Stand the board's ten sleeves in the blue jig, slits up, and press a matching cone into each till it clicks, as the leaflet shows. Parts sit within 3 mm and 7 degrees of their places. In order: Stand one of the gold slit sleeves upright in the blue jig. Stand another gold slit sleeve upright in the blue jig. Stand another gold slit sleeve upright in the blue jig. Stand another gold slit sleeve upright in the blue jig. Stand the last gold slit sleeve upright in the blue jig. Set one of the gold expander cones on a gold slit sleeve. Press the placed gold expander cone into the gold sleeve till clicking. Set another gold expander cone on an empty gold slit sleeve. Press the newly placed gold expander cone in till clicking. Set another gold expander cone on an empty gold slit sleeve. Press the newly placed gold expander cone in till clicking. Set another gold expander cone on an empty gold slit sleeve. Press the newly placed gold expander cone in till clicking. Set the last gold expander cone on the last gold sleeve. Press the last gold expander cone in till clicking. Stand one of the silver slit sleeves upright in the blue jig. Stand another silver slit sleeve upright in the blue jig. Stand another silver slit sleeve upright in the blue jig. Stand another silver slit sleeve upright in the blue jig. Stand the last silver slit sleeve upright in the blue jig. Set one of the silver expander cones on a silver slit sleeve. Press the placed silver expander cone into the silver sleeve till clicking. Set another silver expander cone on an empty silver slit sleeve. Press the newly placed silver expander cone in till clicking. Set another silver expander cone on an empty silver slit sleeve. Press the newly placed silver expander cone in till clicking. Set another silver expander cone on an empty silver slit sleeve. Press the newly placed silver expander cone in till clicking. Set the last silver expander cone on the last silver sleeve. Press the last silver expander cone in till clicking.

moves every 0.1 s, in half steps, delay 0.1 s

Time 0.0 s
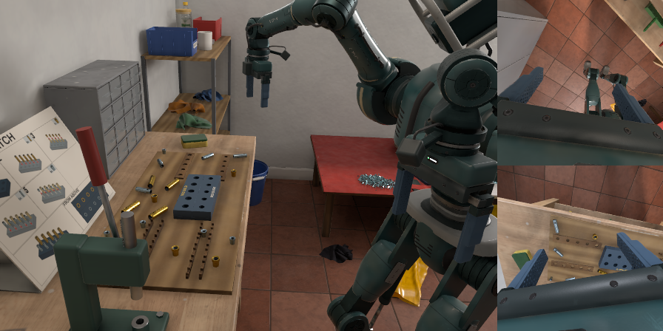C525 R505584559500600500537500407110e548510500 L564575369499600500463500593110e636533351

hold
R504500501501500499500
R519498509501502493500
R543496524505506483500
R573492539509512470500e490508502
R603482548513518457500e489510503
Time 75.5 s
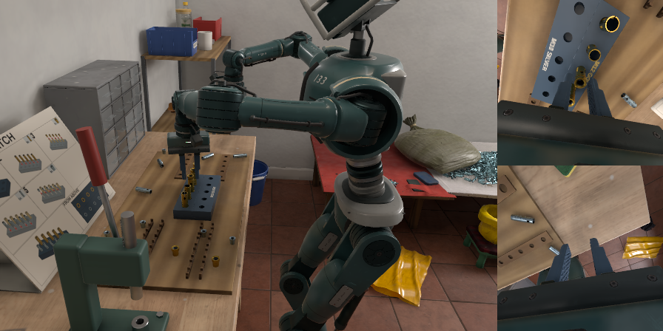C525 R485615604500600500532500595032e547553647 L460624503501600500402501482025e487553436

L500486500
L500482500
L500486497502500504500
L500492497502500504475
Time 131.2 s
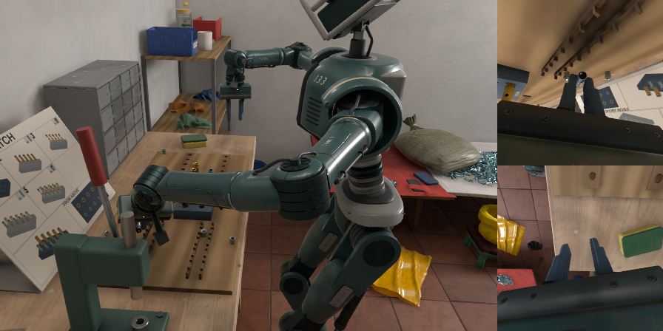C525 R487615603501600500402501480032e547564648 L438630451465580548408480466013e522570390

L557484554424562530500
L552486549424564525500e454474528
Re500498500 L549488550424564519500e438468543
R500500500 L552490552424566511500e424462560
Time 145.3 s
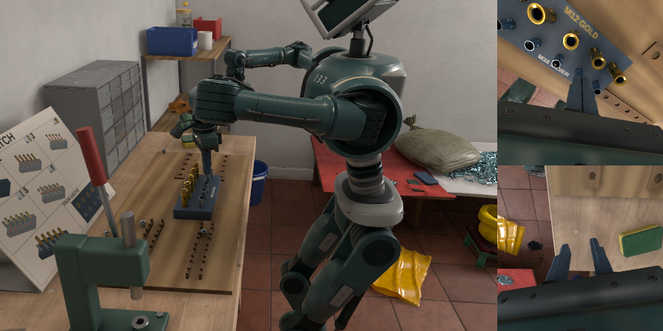C525 R487615603501600500402501480032e547563648 L471625514504600500464501593000e485552443

L500492500
L501490499502500504500
L504494498502500507500
L504498498500500506500
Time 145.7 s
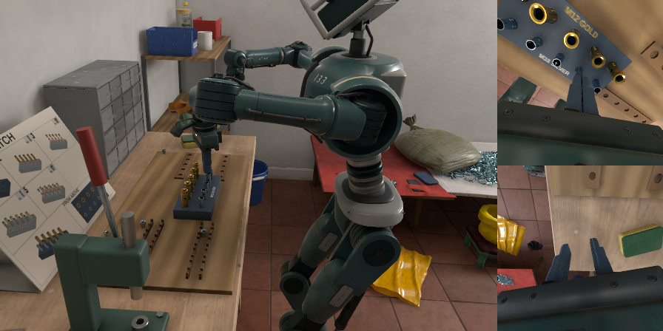C525 R487615603501600500402501480032e547563648 L471624514503600500464501593000e485551443

hold
L499508501
L499518501500500497500
L499518501500500486500
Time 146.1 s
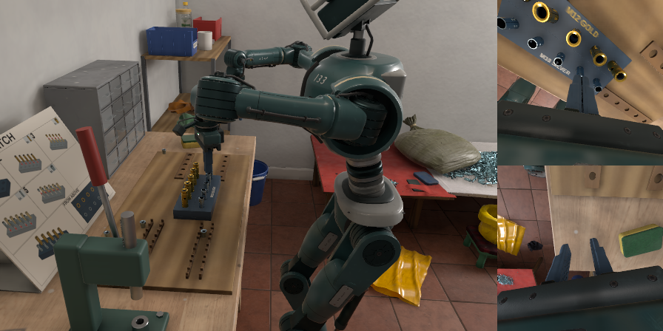C525 R487615603501600500402501480032e547563648 L471625514501600501464500593000e485551442

L499512499502500480500
L500514497514500494500
L501514496522498515500
L506514497505498530500
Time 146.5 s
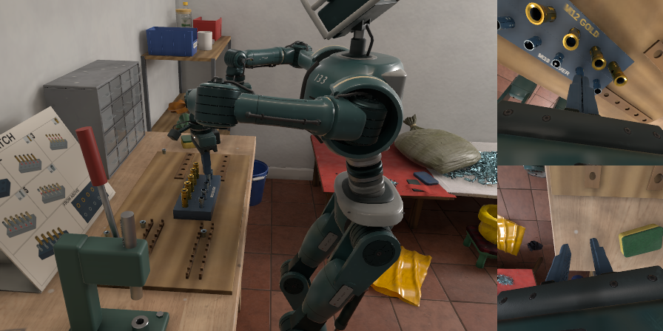C525 R487615603501600500402501480032e547563648 L471625514506600507463496593000e486553438

L506514500482500530500
L502514504468500508500
L499514501468500481500
L496514499492500468500
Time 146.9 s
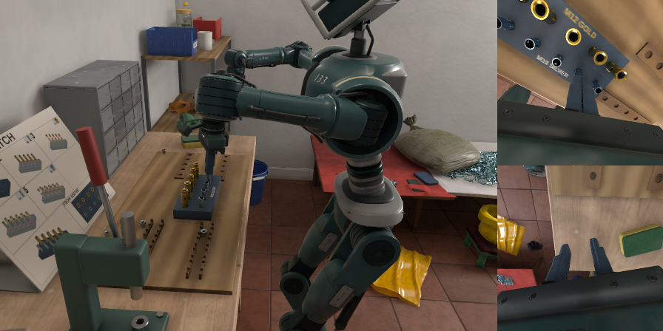C525 R487615603501600500402501480032e547563648 L471625514492600498464499593000e485549444

L497516497516500468500
L500524497517498491500
L503530497507500513500
L504532498500500517500e501496496
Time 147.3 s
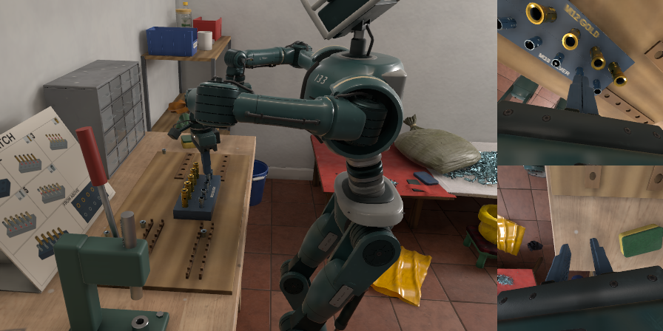C525 R487615603501600500402501480032e547563648 L471625514506600500463502593000e485552443

hold
hold
hold
R474506495500502500500 L501506493
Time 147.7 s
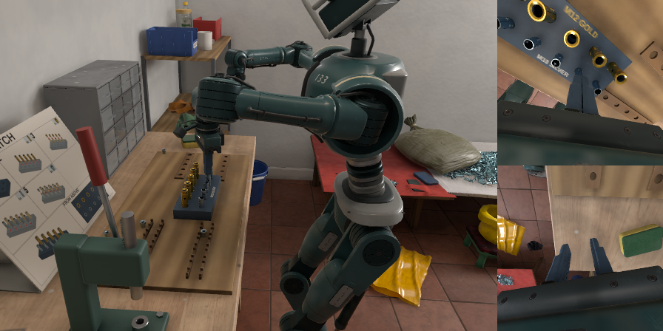C525 R487615603501600500402501480032e547563648 L471626514499600501463499593000e485551443

R447510489500506500500 L502484480500498497500
R412522483500514500500 L506470445501492499500
R388530476500520500497 L512464406500486500532
R372538472500526500500 L515470382500478500500
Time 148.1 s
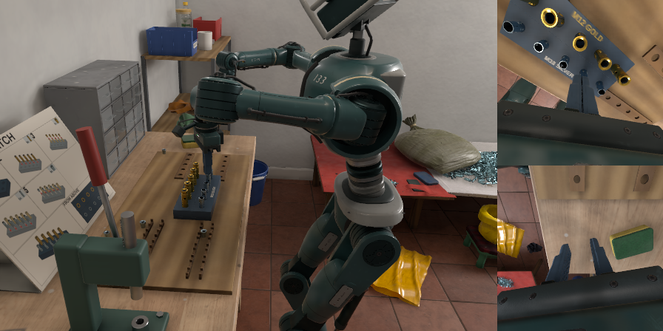C525 R477617602501600500401501485032e539564645 L471623509501600501461500592000e487549437

R368542471501532501500 L515478374500472500500e562484385
R371544474501534501500 L515484374500468500500e572488389
R371544474501532501500 L516484375499466499500
R375544475500526503500 L515486376499466499500
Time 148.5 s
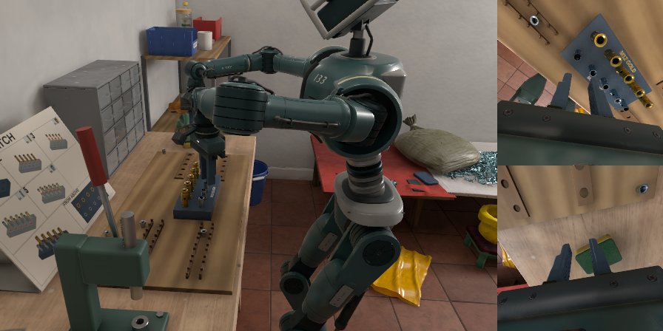C525 R448627596502600500400502509029e511568628 L474617481499600501442499582032e502546409

R383542475500522503500 L515488376499466499500
R415532483500516503500 L516490375499468499500
R447522489 L516492375497470500500
R474510498 L514494378497474500500
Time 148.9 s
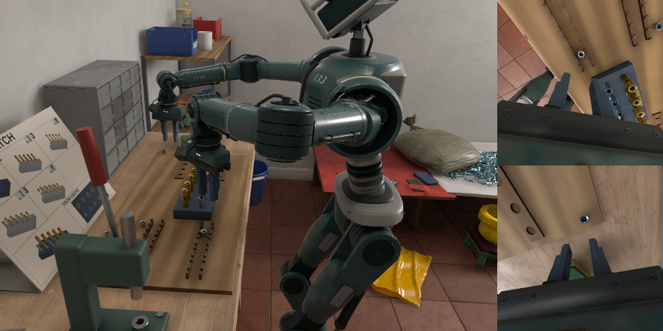C525 R429634592502600499402502522029e500571613 L477615458500600501427499568032e517550395

R492502500501500501500 L514496386499480499500
R499500501 L509500415500488500500
L506502450500494500500
L501502482
